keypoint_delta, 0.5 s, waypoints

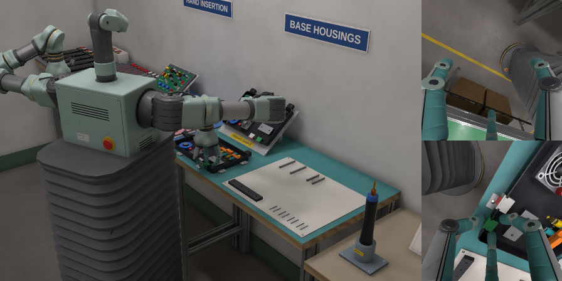R -30 901 1661, 1 100 0, 80 -1 60, 33, tips 0 -25 146, 21 12 146, -21 12 146. L -608 670 1815, 0 100 0, 100 0 9, 142, tips 0 82 147, 71 -41 147, -71 -41 147. Base. Camera 1711, -1 44 90, 100 2 0

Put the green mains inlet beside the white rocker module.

R529421478491501505508501494t500499500i500500500m500500500 L500500500 B500500500
